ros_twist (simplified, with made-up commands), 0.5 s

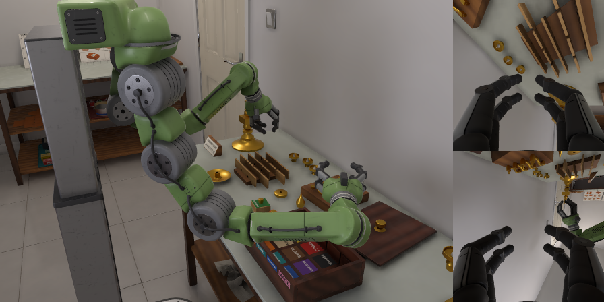R 544 -261 1004, 52 85 0, -85 52 0, 54, tips 18 -35 146, 18 35 147, -18 35 147, -18 -34 147. L 556 196 969, 47 18 -87, -78 54 -31, 21, tips 18 18 147, 18 -18 147, -18 -19 147, -18 19 147. Base. Camera -42 -1025 1495, 30 86 -42, 94 -34 -2

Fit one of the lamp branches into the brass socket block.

right_twist: {linear: {x: -0.001, y: -0.002, z: 0.000}, angular: {x: 0.00, y: 0.00, z: 0.00}}
right_gripper: {position: 0.054}
right_thumb: {thumb_x: 0.000, thumb_y: 0.000, thumb_z: 0.000}
right_index: {index_x: 0.000, index_y: 0.000, index_z: 0.000}
right_middle: {middle_x: 0.000, middle_y: 0.000, middle_z: 0.000}
right_ring: {ring_x: 0.000, ring_y: 0.000, ring_z: 0.000}
left_twist: {linear: {x: -0.001, y: -0.001, z: 0.001}, angular: {x: 0.00, y: 0.00, z: 0.00}}
left_gripper: {position: 0.020}
left_thumb: {thumb_x: 0.000, thumb_y: 0.000, thumb_z: 0.000}
left_index: {index_x: 0.000, index_y: 0.000, index_z: 0.000}
left_middle: {middle_x: 0.000, middle_y: 0.000, middle_z: 0.000}
left_ring: {ring_x: 0.000, ring_y: 0.000, ring_z: 0.000}
cmd_vel: {linear: {x: -0.014, y: -0.111}, angular: {z: -0.565}}
